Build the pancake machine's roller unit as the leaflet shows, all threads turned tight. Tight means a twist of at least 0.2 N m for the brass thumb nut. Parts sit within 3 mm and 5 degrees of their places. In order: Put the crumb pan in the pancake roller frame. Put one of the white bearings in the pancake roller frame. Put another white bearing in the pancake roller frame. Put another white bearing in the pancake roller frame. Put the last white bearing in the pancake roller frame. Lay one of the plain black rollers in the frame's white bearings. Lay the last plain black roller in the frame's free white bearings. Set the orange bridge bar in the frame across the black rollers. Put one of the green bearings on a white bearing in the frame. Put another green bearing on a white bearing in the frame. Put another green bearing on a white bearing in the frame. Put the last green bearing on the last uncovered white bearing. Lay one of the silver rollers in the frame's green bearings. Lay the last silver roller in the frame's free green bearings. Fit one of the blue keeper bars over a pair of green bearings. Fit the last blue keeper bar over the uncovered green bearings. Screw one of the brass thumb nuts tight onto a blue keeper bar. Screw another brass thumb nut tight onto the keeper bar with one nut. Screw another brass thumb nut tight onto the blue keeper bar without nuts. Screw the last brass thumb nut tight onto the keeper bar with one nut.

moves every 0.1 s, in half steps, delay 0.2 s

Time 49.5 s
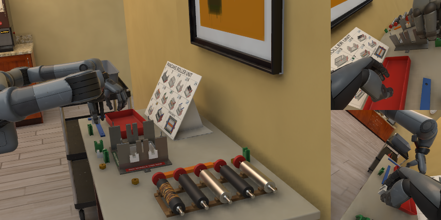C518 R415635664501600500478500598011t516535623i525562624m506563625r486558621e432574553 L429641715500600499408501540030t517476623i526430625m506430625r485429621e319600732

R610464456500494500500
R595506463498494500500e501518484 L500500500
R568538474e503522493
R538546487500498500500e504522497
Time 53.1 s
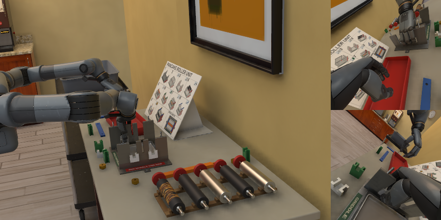C518 R444657652500600505474495596011t516534623i525562624m506563624r485578621e432587543 L429641715500600499408501540030t517476623i526430625m506430625r485429621e319600732

Rt503516495i499490497m500494498r500502500
R500496500t501506498i500496499m500498499r500501500
Rt500499500i500501500m500501500
R500494500t500499500i500501500m500501500r500501500
R500484500t500499500i500502500m500502500r500502500
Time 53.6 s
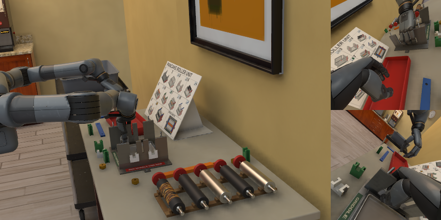C518 R444657652500600505474495596013t516533623i525562624m506563624r485579621e432588543 L429641715500600499408501540030t517476623i526430625m506430625r485429621e319600732

R500468500t500498500i500502500m500502500r500503500
R500440500t500494500i501506500m500505500r500505500
R500412500t500487500i501511500m500511500r499510500 L500496500
R500388498t501484500i501514500m500514500r499513500e492450489 L500484498
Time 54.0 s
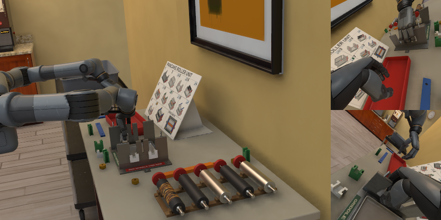C518 R444651652500600505473495596018t516531623i525565624m506566624r484582621e432586543 L429641715500600499408501540030t517476623i526430625m506430625r485429621e319600732

R505380491500502500500m500510500r499508500 L500472490500498500500
R522396464500514500500r500502500 L499464460500490500500
R540428430502528502500r500497500 L499462425500482502500
R552468405504536501500r500496500 L499470392500476502500
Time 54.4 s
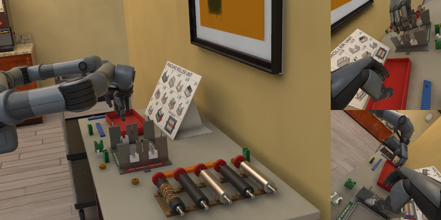C518 R445627651500600505475495597048t517515623i526579624m506579625r483594621e430577540 L429637713500600499408501538030t517476623i526430625m506430625r485429621e319599732

R560504394504540501500r500496500e454486413 L502482372500472500500
R562522394504542501500r500496500 L501490368500468500500
R563524395504542499500r500496500 L499490370500468500500
R561526398502542500500r500495500 L498488372500468500500
